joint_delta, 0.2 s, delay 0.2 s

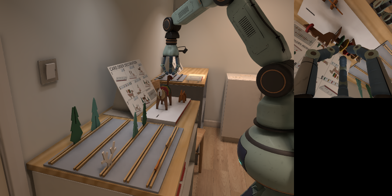R joints 37 25 84 4 65 -138, 431 -323 225, 0 -1 -100, -16 99 -1, 20, tips 0 -18 146, 16 9 147, -15 9 146. Torso joints 285. Base. Camera 205 824 422, 29 -91 -29, -95 -30 0

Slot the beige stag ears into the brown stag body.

R417410668496418401501t500500500i500500499m500501500 B500500500
